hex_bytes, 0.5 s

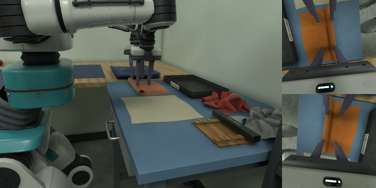R 17 221 857, -5 98 20, 97 0 26, 45. L -15 221 982, 5 98 -20, -97 0 -25, 44. Base. Camera 1087, 1 31 95, 100 -3 0

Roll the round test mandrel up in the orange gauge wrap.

8096387F6800800800CCF8099E97F27FB80C7FBCD0800800800
